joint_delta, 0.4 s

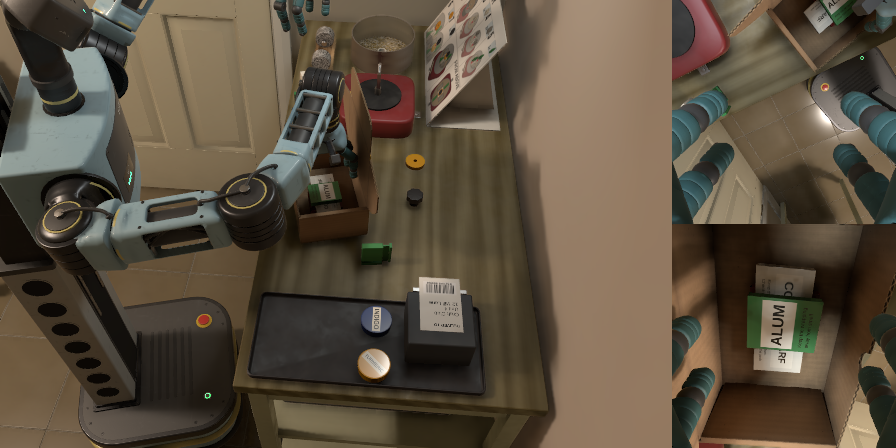R joints 98 12 -92 77 -83 91 60, 498 1 118, 1 0 -100, -99 -10 -1, 98, tips 19 -56 131, 19 58 132, -19 57 132, -19 -54 131. L joints 139 30 -112 69 -50 104 -92, 492 176 373, 4 -9 -99, -65 -76 4, 65, tips 19 41 131, 19 -41 131, -19 -41 131, -19 41 131. Torso joints 645. Base. Camera 361 -872 1040, 11 62 -78, 98 -18 0

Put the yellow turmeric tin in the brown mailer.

R505597511583498517280502t500498500i500499500m500500500r500497500 L500500500500500500500501t500500500i500500500m500500500r500500500 B500500500
